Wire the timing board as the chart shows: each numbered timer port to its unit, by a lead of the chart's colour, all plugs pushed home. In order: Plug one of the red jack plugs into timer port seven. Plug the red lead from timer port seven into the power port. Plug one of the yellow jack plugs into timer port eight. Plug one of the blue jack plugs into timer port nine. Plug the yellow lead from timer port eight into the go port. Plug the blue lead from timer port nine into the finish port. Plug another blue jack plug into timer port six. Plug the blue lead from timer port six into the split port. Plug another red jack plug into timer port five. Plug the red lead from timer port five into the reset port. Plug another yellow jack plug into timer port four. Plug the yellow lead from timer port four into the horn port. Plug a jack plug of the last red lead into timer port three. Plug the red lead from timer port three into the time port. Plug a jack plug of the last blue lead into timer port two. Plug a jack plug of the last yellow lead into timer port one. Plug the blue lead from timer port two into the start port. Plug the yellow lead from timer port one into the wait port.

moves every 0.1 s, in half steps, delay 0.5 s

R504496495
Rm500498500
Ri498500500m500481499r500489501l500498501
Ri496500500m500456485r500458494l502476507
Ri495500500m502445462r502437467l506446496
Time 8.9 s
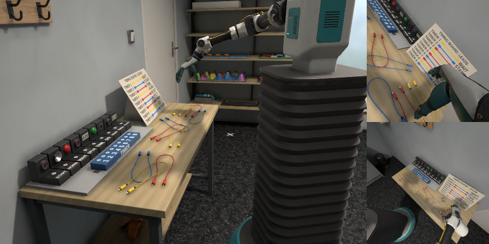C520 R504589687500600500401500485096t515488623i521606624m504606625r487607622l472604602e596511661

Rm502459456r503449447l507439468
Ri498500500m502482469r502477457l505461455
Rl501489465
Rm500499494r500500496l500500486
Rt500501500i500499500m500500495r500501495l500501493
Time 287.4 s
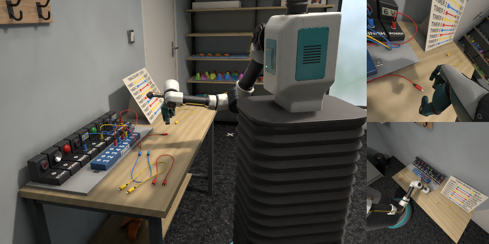C520 R474627603500600492474508596027t516518607i516575608m507543575r490540566l479539560e561590574

R511492494491464502500l500500501
R511492494491464502500t501504500m500500501r500500501l500500501
R508490494491464502500t500501500i500498500
R508490494491464505500t501503499i501496499m500500497r500500497l500501498
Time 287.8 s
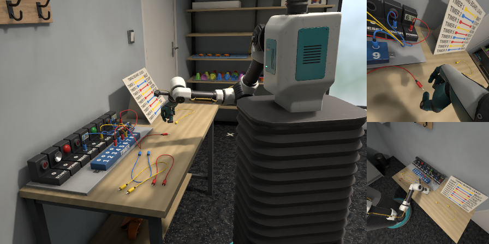C520 R476626602502599485446513583016t517525607i517567607m507544574r490540566l479539560e571583588

R509492495491464505500t500500499i500499500m500501500r500500499l501500500
R509492495491464502500t500501500i500501500m500500501
R508490494491464502500r500500501l500500501
R508490494492464503500r500500501
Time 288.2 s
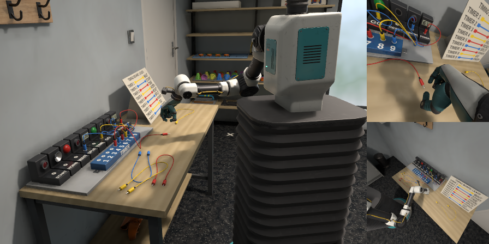C520 R478625601505598481428517567013t517527607i517566608m506543574r490540566l479539560e576575596

R509492495492464503500
R508492494491464502500
R508492494493464500500
R508490494491464502500
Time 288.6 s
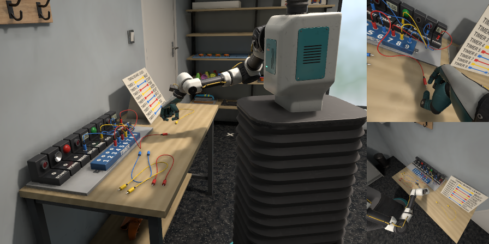C520 R480624599510597476411519540011t517528606i518565607m506544574r490540565l479539559e578559609

R510490493491464502500
R510490493492464503500
R510492493492464503500
R510492493491464502500
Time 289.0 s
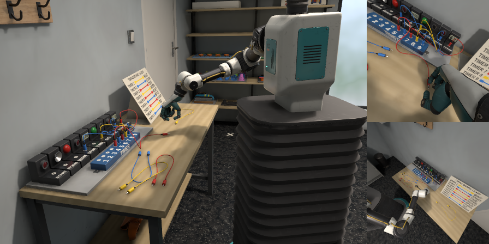C520 R482623598515595474403519513010t517529606i518565607m506543574r490540566l478539560e576548613

R508492491493462500500
R508490491493462500500
R510490493491462502500
R510492493491464502500
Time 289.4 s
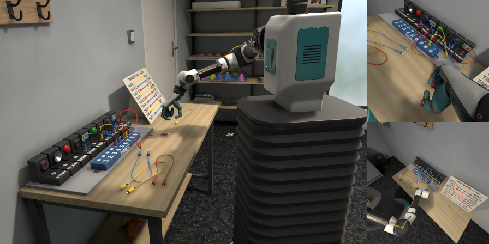C520 R484621597520594473402518489010t517529606i518565607m506543574r490540566l478539560e574545615

R511492491494464502500
R511492491494464502500
R510492493491464502500
R508492491491464502500
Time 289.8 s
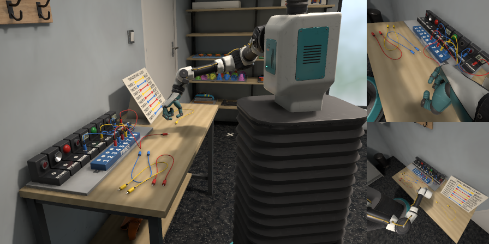C520 R486620596527593474410515459010t517529606i518565607m506543574r490540566l478539560e571551612

R510492493493464500500
R510490493493464500500
R510490490493462500500
R511492491494464502500
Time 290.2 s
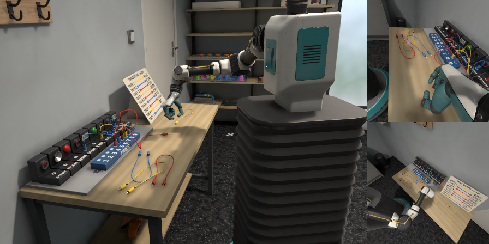C520 R488619595532592477422511438010t517529606i518565607m506543574r490540566l478539560e567556609

R510492493494468502500
R508492494494474502500
R506494495496480501500
R505494496497486500500
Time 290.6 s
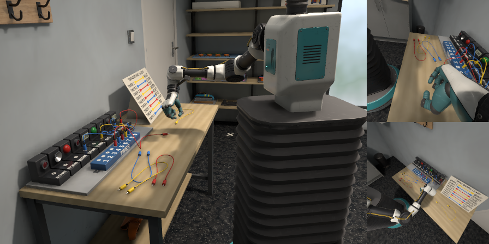C520 R490618594537591481445505417010t517529606i518565607m506543574r490540566l478539560e558563602

hold
hold
hold
hold
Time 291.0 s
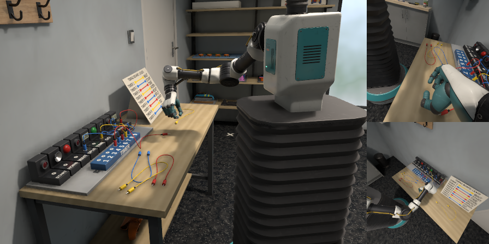C520 R492617593539591485465500406010t517529606i518565607m506543574r490540566l478539560e553566599

hold
R503496498
hold
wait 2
B500498501
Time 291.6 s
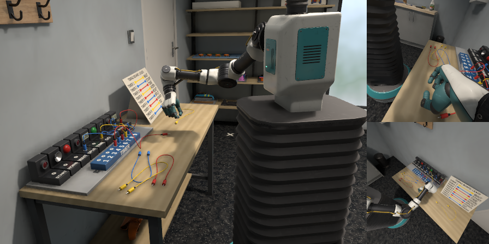C520 R492617593540591486469499405010t517529606i518565607m506543574r490540566l478539560e552566598

B498494506
B496487513
B494480520
B493474526
B492468532
B491464536
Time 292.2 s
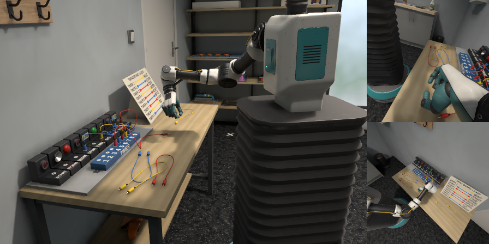C520 R492616593540591486469499405010t517529606i518565607m506543574r490540566l478539560e552566599

B490461539
R503498498 B490460540
B490459541
B489459541
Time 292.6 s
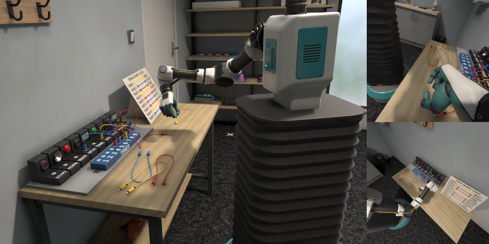C520 R488617595541591488474499403010t517529606i518565607m506543574r490540566l478539560e548566604

B490462538
B491465535
B492470531
B493474527
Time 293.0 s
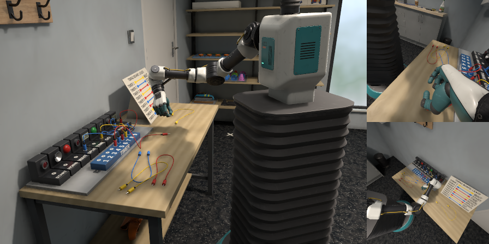C520 R479617600542591493485499401010t517529606i518565607m506543574r490540566l478539560e537566615

B495480520
B497487513
B498494506
hold
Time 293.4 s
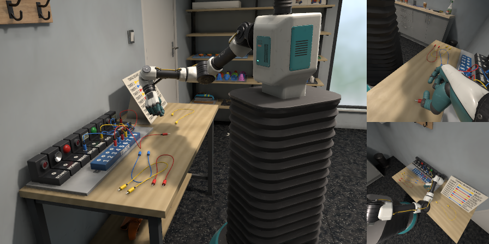C520 R470617604542591498497499400010t517529606i518565607m506543574r490540566l478539560e526566625

hold
hold
hold
R504504502
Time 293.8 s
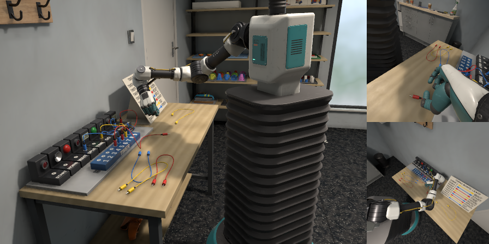C520 R464617605543591501503499400010t517529606i518565607m506543574r490540566l478539560e519566630

R507514502500498497500
R507528502
R503538500
R500544500501500502500
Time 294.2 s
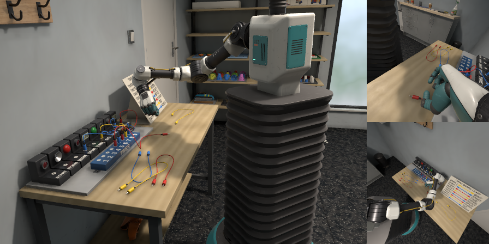C520 R464617604542591501503499400010t517529606i518565607m506543574r490540566l478539560e519566630

R499544498
R498532497
R500520497500500503500
R502506499
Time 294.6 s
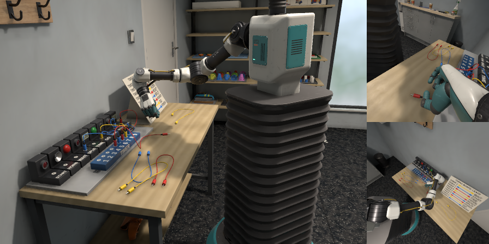C520 R465620605544590501504499400010t517529606i518565607m506543574r490540566l478539560e518568628

hold
hold
hold
hold
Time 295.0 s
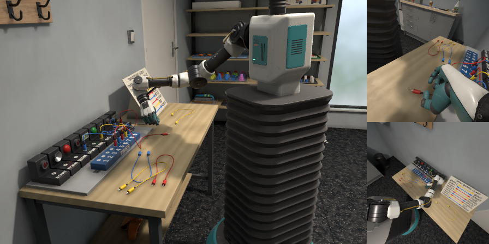C520 R464630605543590501504500400010t517529606i518565607m506543574r490540566l478539560e516571622

R509504498
R516514498
R526528498503500500500
R533538500
R530540500
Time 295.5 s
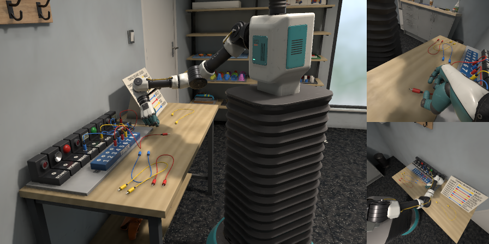C520 R464631605542591501504499400010t517529606i518565607m506543574r490540566l478539560e516571622

R522538499
R512532499
R504522499
R502512499
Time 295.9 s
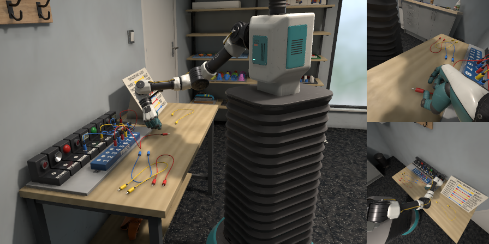C520 R468638605542591502504501400010t517529606i518565607m506543574r490540566l478539560e520574623

R503506498
hold
hold
Rt500505501i500496501
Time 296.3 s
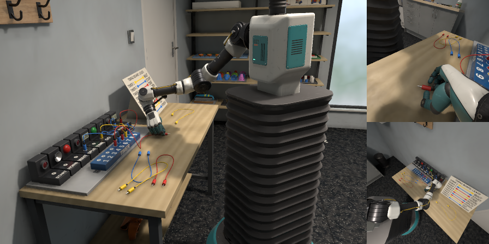C520 R471645605542591502504500400010t517529606i518565607m506543574r490540566l478539560e521576620

hold
Rt500504500i500495500
Ri501495500
Rt500501500i501495500
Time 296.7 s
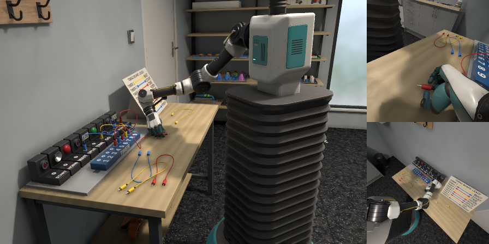C520 R471646605542591502504501400010t518529606i518565607m506543574r490540566l478539560e520577619

Rt499502500i500495500
Rt499500500i500499500
Rt500504498i501496498m500500498r500500498l501500498
Rt500507496i501493496m500500497r500500497
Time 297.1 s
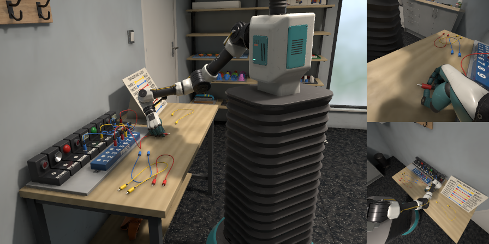C520 R471646605542591502504501400004t518533606i518560608m506543574r490540566l478539560e520577619

Ri501492496m500500497r500500497l501500497
Rt500507497m500500497r500500497
Rm500500497r500500497l501500498
Rm500500497r500500497l500500498
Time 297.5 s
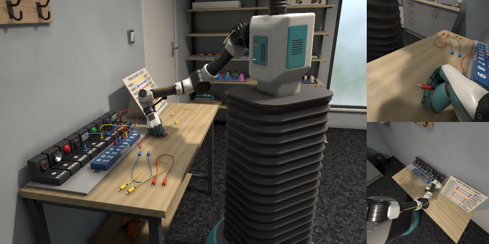C520 R471646605542591502504500400002t518534606i519558608m506543574r490540566l478539559e520577619

Rm500500497r500500497l500500498
hold
R503496498t501509496i502491496m500500497r500501497l500501498
R503486498t501515492i503486492m500500497r500501498
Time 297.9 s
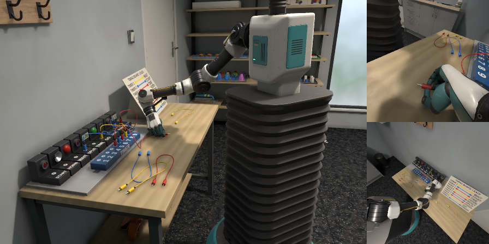C520 R471646605542591502504501400001t518534606i519557607m506543570r490540562l479539556e520577619

R502472499t501516491i503485491l500501498
R498452501504500502500t501512494i502489494m500501498r500501498l500501498
R498440501506500505500t500509496i501492496m500501498
R492434503512498509500l500501499
R484436505517496512500t501511495i501490495m500501499r499502499
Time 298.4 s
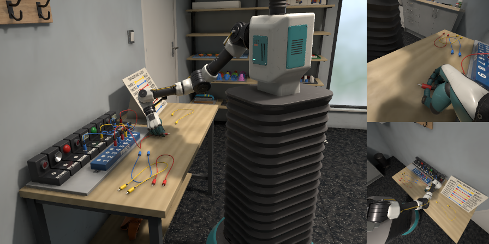C520 R471646605542591502504501400001t518534606i519557607m507544566r490540558l479540553e521577619

R472444504522498519500t501509496i501492496
R463454501524500525500
R453460498520502530500i502492496
R448464495517504532500
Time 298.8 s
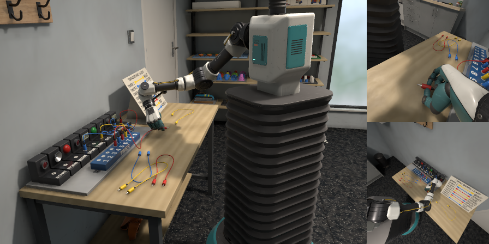C520 R470634606539592507505506400001t517534606i519556607m507545563r490541556l478541551e524573628

R444470493513504533500
R441474489510504535500
R439476489508506537500
R437478488506506538500t501510495i500491495
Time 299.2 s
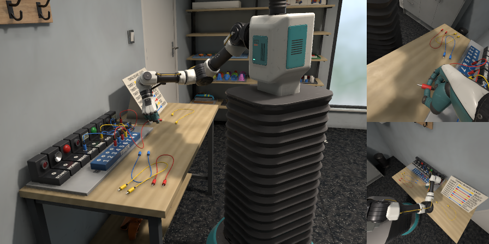C520 R461624607522595523503523403001t517534606i519556607m507545562r490543556l478542551e525570632

R437480488505504536500t502512494i501489494
R437480488504504538500t502514492i502488493
R439482486502504539500t502516491i503486492
R439484486502504539500t502517490i503485490
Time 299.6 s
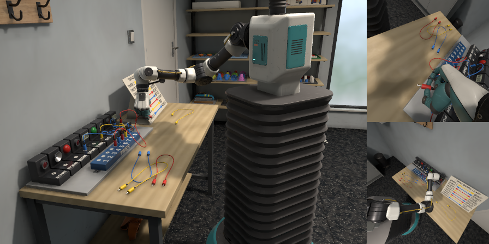C520 R449620606502596529494530405002t517534606i520556607m507545562r490543556l478542551e524570631

R443484485501502537500t502519488i503483489
R445484487499502538500
R446486486500502540500
R449488483499502538500
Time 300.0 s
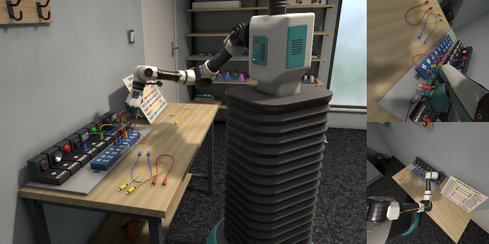C520 R434616603477592533482529406001t518535606i520556607m507545562r490543556l478542551e523572628

R451488482499502538500
R455488484499500538500
R459488483499500538500
R464490482498500540500
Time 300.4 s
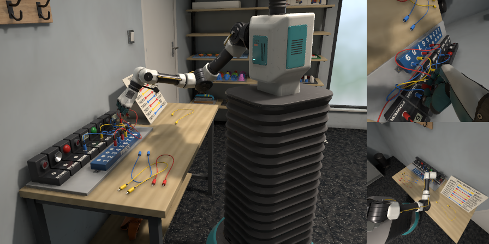C520 R418612600451580534471522407001t518535606i519556607m507545562r490543556l478542551e523577623

R467494483498498537500
R472500484498498534500
R479504486499500528500t502517490i503485490
R487510490499500518500t502518489i503483489
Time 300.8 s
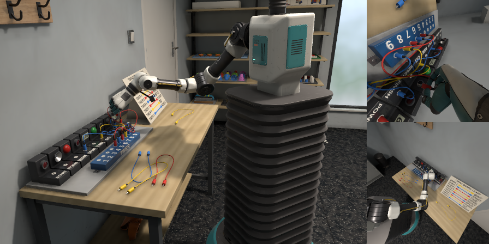C520 R408610597434567534467514407001t518535606i519556607m507545562r490543556l478542551e524580618

R494512495499500511500t502515492i503486492
R500512497t501510495i501490495m500500499r500501499l500500499
R503506498501500502500t501509496i501491496
hold
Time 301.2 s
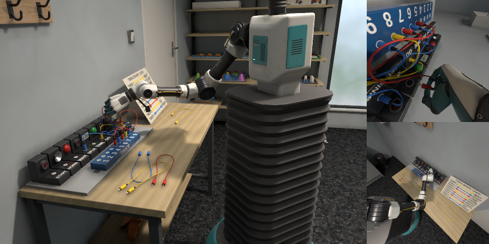C520 R400610594417546532465502406001t518535606i519556607m507545562r490543556l478542551e526585611

Rt501510495m500500501r500500501l501500501
hold
R503498500
R503510500497500502500
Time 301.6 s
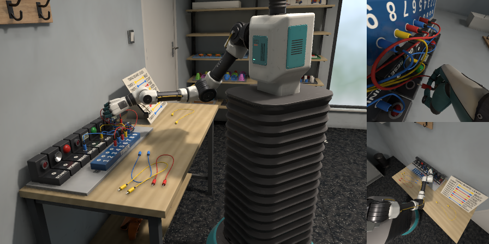C520 R399612593415542532465500406001t518535606i519556608m507545562r490543555l478542550e526586609

R502526499492500503500
R503544498490500503500
R503550498488500504500
R504540499
R504522499497500502500
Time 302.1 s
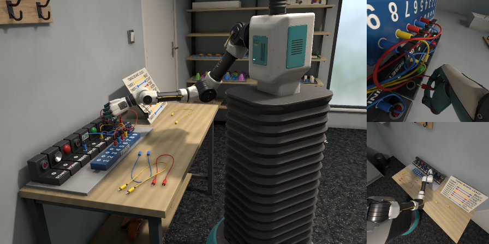C520 R398613593415542532465499406001t518534607i519556608m507545563r490544556l478542551e526586609

R503506498
hold
hold
hold
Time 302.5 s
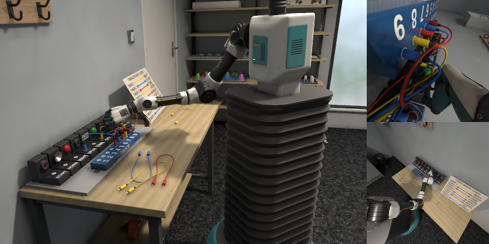C520 R398623593414542529465492407001t518534607i519556608m507545563r490544556l478542551e526586607

hold
hold
hold
R503494498
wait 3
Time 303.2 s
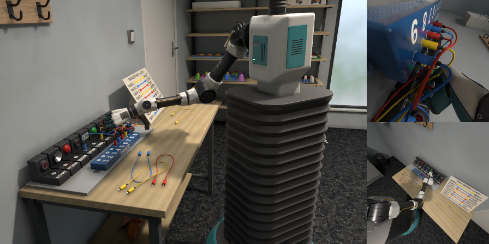C520 R398625593414542528465491407001t518534607i519556608m507545563r490544556l478542551e526587606

R504498499
R504500499
R503502500
R503504500
R504506499
R505504496
R505502496t501511494i502490494
R504500499t502513493i503488493
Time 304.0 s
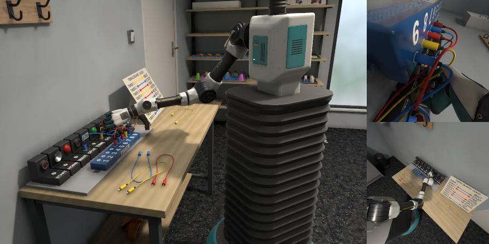C520 R399626593414542528465491407001t518534607i519556608m507545563r490544556l478542551e526587606

Rt502515492i503487492
Rt502517491i503485491
Rt503519489i504483489
R504502499t503520488i504482488
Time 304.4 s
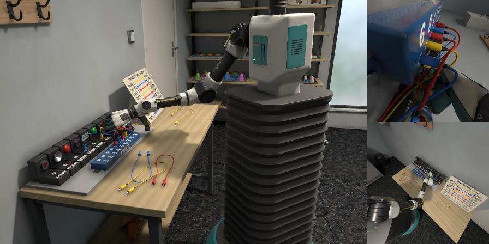C520 R399627593414542528465491407001t517534607i519556608m507545563r490544556l478542551e525587606

R504506499
hold
hold
hold
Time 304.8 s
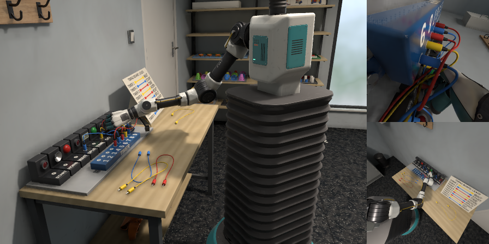C520 R399627593414542528465491407001t517535607i519556608m507545563r490544556l478542551e525587606

R506506498t504521486i505480486
R508508497t504522486
R509514498
R510516503
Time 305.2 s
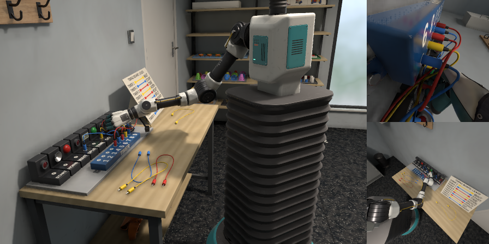C520 R399628593414541528465491407001t516535606i519556608m507545563r490544556l478542551e525586606

R510522503
R511526501
R511526501
hold
hold
